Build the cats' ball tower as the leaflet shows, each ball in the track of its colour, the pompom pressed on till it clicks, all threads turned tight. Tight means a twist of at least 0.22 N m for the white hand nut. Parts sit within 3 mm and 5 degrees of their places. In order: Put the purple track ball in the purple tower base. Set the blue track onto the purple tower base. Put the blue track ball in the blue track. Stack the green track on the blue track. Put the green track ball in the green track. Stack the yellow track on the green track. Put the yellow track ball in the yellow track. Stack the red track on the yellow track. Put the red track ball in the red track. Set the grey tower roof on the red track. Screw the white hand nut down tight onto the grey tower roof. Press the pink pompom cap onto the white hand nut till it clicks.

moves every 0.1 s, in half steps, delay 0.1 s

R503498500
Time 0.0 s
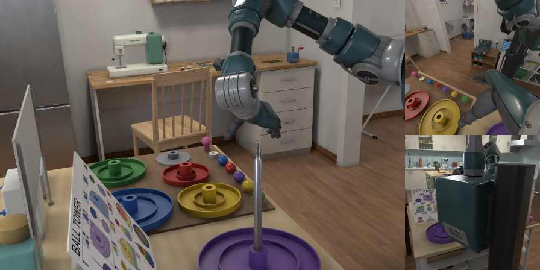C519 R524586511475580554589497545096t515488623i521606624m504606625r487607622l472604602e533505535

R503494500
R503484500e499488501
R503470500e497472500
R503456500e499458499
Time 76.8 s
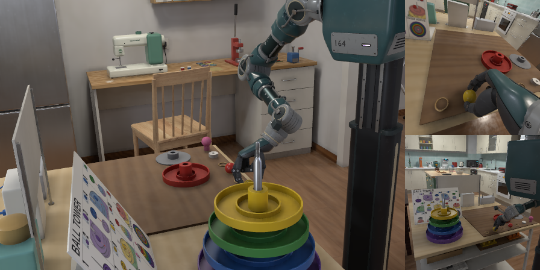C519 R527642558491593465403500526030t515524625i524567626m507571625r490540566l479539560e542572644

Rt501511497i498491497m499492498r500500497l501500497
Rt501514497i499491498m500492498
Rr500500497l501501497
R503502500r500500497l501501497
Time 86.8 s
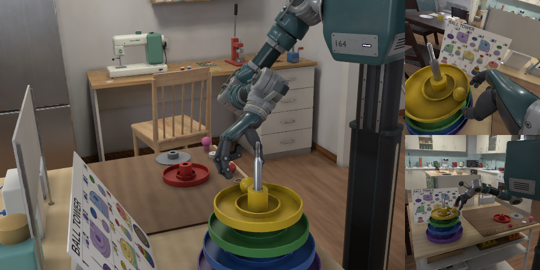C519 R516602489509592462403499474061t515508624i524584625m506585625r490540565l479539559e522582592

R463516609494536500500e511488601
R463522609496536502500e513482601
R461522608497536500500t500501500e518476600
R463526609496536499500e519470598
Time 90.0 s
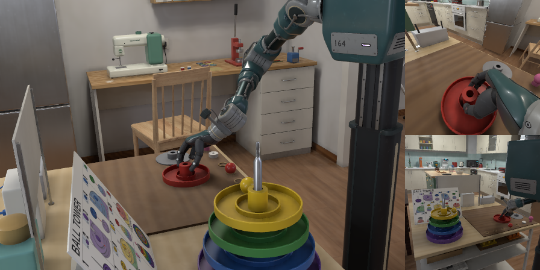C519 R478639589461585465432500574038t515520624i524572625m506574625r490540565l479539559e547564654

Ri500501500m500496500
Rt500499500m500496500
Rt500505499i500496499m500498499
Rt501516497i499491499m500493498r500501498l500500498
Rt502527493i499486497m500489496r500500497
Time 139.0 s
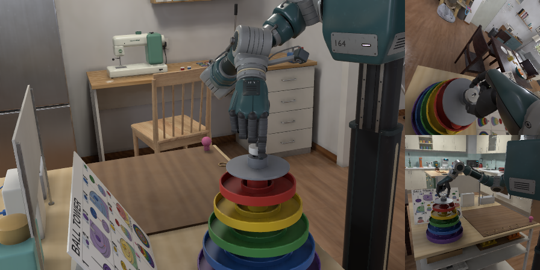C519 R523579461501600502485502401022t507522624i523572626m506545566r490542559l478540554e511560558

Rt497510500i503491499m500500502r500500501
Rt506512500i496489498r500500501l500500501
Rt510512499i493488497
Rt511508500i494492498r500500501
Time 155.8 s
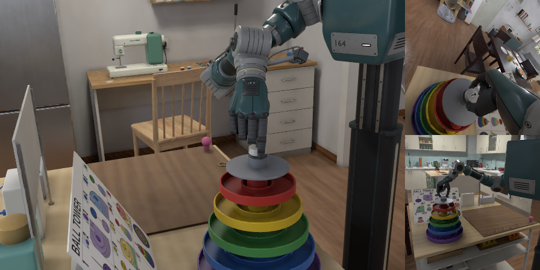C519 R523579461502600502486502401017t513525625i517569626m506545569r490542563l479540557e511560558

Rt502497500i498503500
Rt501496499i499504499
Rt496497499i503502499
R503500500t488500500i511499500
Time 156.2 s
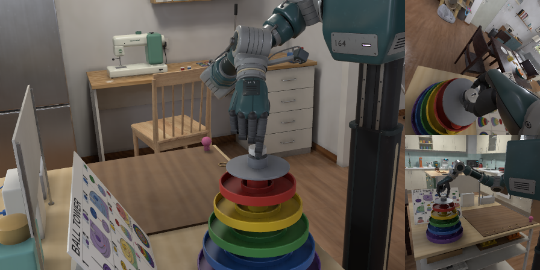C519 R523579461502600502485502401021t516523624i514573626m506545569r490542563l479540557e511560558

Rt482505500i517494500
Rt482509500i517491500
Rt490510500i509491500
Rt500511500i500490499
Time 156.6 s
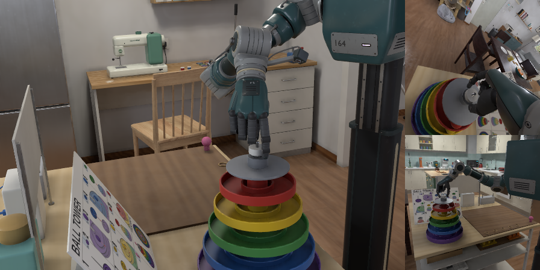C519 R523579461502600502485502401016t499525624i531568625m506545569r490542563l479540557e511560558

Rt508512499i493488498
Rt510512499i493489497
Rt511507500i494492498
Rt511507500i494493498
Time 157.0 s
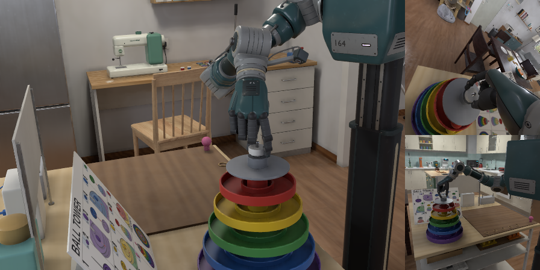C519 R523579461502600502485502401006t497532624i532561625m506545569r490542563l479540557e511560558

Rt513506499i493494497
Rt513507498i492494497
Rt514508498i491493497
Rt514509497i491492497
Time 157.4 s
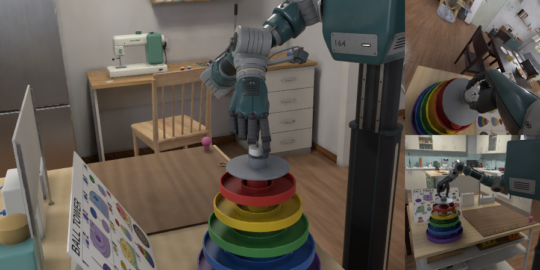C519 R523579461502600502485502401012t502528624i528565626m506545569r490542563l479540557e511560558

Rt513511497i492491497
Rt511512497i494489497
hold
Rt503499500i497502500
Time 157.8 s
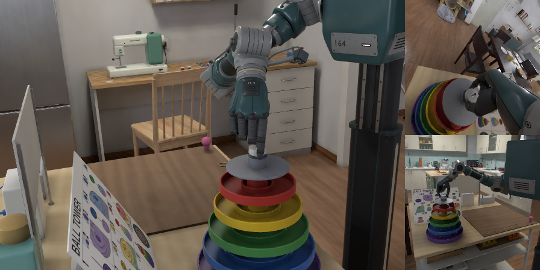C519 R523579460502600502486502401017t513525625i517569626m506545569r490542563l479540557e511560558

Rt502496499i499504499
Rt499496499i501504499
Rt492498500i508501500
Rt484503500i515496500
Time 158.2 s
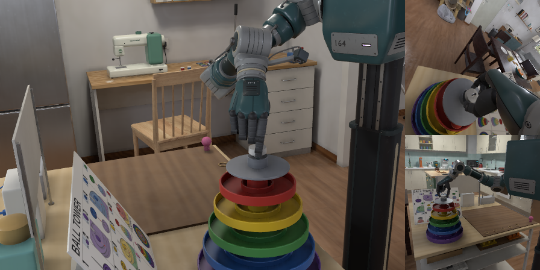C519 R523579461502600502485502401022t517522624i515573625m506545569r490542563l479540557e511560558

Rt481508500i518491500
Rt486510500i512490500
Rt496510500i503490500
Rt505512499i495489498
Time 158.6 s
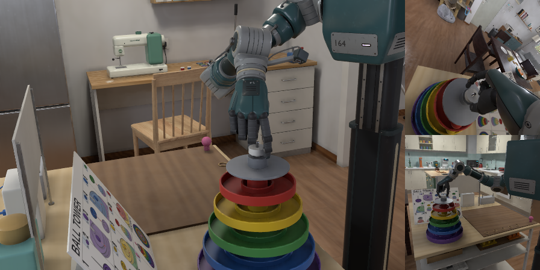C519 R523579461502600502485502401013t497527624i533566625m506545569r490542563l479540557e511560558

Rt510512499i493488497
Rt511508500i494492498
Rt511507500i494493498
Rt512507499i493493497
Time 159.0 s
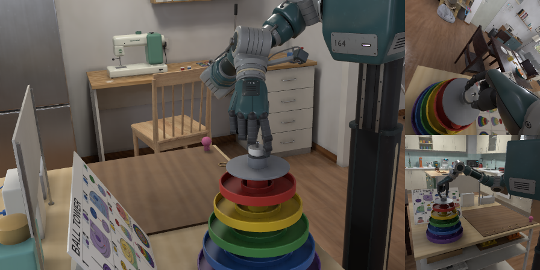C519 R523579461502600502485502401007t498531624i531562626m506545569r490542563l479540557e511560558

Rt512507499i492493497
Rt513508498i491493497
Rt514509497i491493497
Rt514510497i492491497
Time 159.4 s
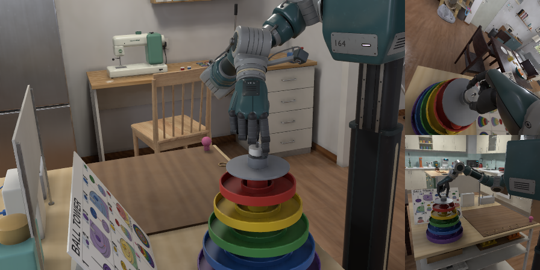C519 R523579461502600502485502401014t504527625i524567626m506545569r490542563l479540557e511560558

Rt513511497i493489497
Rt510512497i496488497
Rt504500499i497500499
Rt502497499i499503499
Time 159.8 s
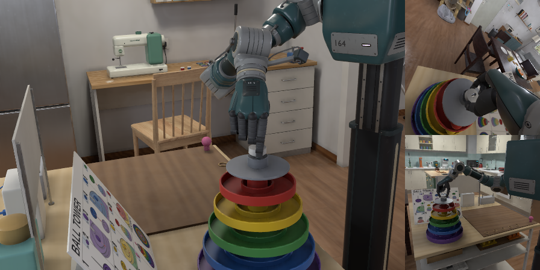C519 R523579460502600502486502401017t515525625i515570626m506545569r490542563l479540557e511560558

Rt500496500i499503500
Rt495497500i505502500
Rt486501500i512498500
Rt481506500i518493500
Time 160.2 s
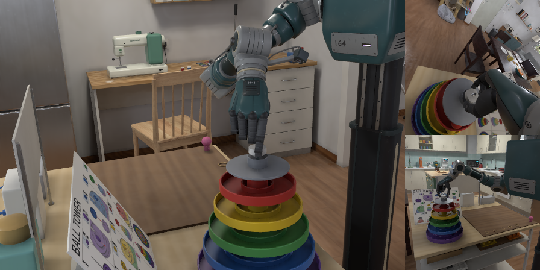C519 R523579461502600502485502401023t515521624i515573626m506545569r490542563l479540557e511560558

Rt483509500i516491500
Rt493510500i508491500
Rt503512499i499490498
Rt509513499i493488497
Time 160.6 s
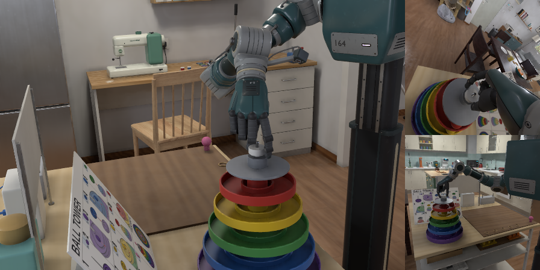C519 R523579461502600502485502401009t496530624i534564626m506545569r490542563l479540557e511560558

Rt511508500i493491498
hold
Rt511507500i493493498
Rt512507499i493493497
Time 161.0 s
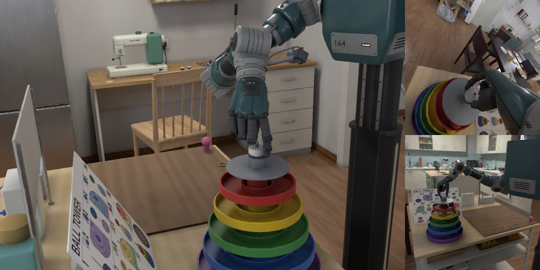C519 R523579461502600502485502401007t499531624i531562626m506545569r490542563l479540557e511560558

Rt513507498i492494497
Rt514508497i491493496
Rt514509497i491492497
Rt513511497i492490497
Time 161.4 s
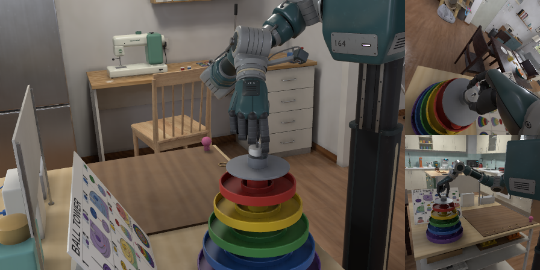C519 R523579461502600502485502401014t504527624i525567626m506545569r490542563l479540557e511560558

Rt512512497i495489497
Rt506501500i496500500
Rt503498500i498502500
Rt501496500i499504500
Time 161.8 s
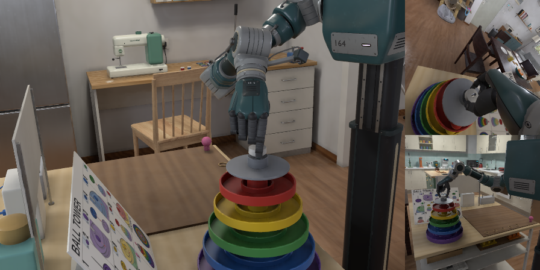C519 R523579461502600502486502401018t516524625i515571626m506545569r490542563l479540557e511560558

Rt498496499i502502499
Rt490499499i509500499
Rt483504500i516495500
Rt481509500i517491500
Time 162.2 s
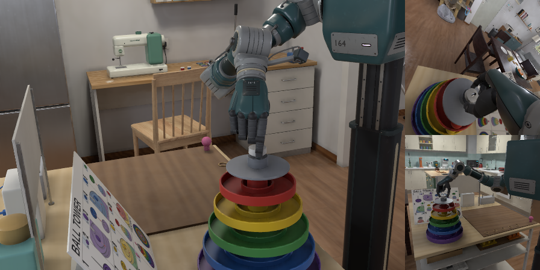C519 R523579461502600502485502401023t513521624i518573625m506545569r490542563l479540557e511560558

Rt488510500i511491500
Rt498511499i502490499
Rt507512499i495489498
Rt510512499i493488497
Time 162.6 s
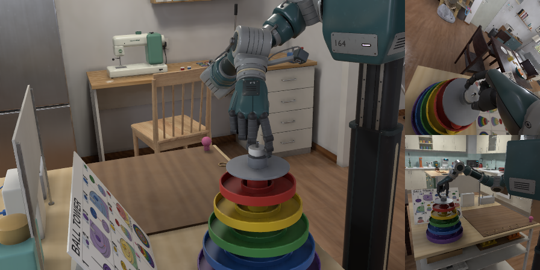C519 R523579461502600502485502401007t496531624i533562625m506545569r490542563l479540557e511560558

Rt511508500i494492498
Rt511507500i494493498
Rt512506499i493494497
Rt513507498i492494497
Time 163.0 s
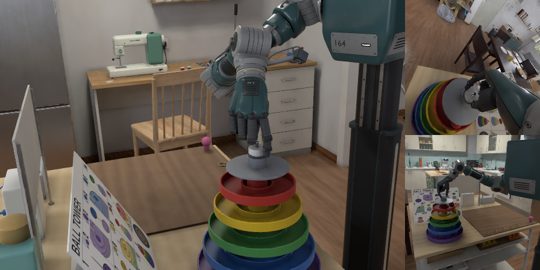C519 R523579461502600502485502401007t499531624i531562625m506545569r490542563l479540557e511560558

Rt514508498i491494497
Rt514509497i491493497
Rt514510497i492491497
Rt512511497i493489497
